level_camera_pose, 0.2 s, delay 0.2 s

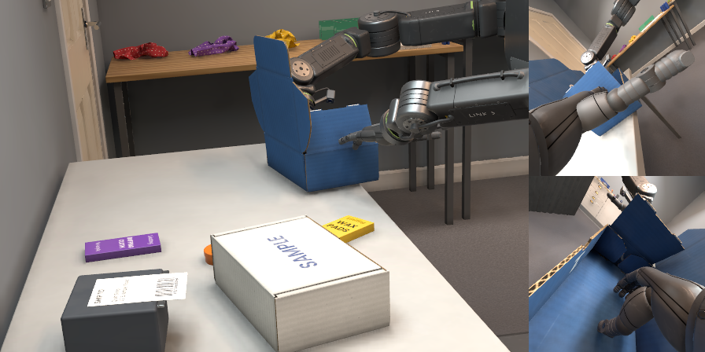R 74 448 1536, 2 99 -14, 15 -15 -98, 50, tips 14 7 105, 17 70 105, 3 70 105, -10 70 102, -23 72 91. L 182 413 1361, -12 95 27, 41 30 -86, 81, tips 102 -1 26, 23 -120 81, 9 -116 97, -14 -122 82, -32 -104 71. Base. Camera 1270, -2 29 96, 100 7 0
R519612634502599486515485402050t500500500i500500500m500500500r500500500l500500500 L545603590488595527541530414081t500500500i500500500m500500500r500500500l500500500 B500500500

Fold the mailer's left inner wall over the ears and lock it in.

R519616634503599483515483403049t504502500 L541598598488595529538531413081m485479476l499499500
